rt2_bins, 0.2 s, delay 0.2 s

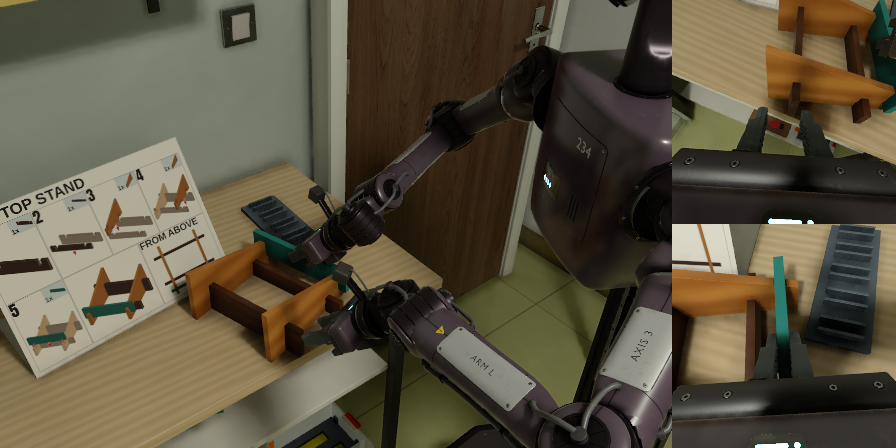R 515 -281 64, 53 -50 -68, -69 -72 0, 12. L 505 -18 107, 56 -50 -65, -67 -74 0, 36. Base. Camera 587 757 904, -12 -80 -59, -99 14 0

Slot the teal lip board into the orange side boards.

0 128 128 128 128 128 128 172 128 128 128 128 128 128 172 128 128 128
